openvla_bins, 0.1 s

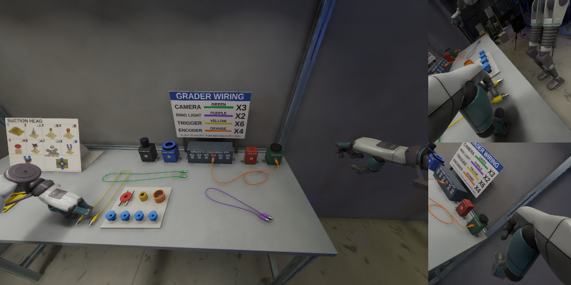R 522 77 568, 2 51 86, -43 -77 47, 16, tips 24 32 133, 25 84 135, 8 54 92. L -563 319 608, 9 83 55, -99 4 11, 16, tips 24 -33 133, 25 -85 135, 9 -54 93. Base. Camera 1491, 0 -82 -57

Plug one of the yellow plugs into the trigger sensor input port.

128 128 128 128 128 128 36 128 128 128 128 128 128 128 128 128 127 129 129 128 127 133 33 128 126 128 128 128 128 128 128 128 128 128 128
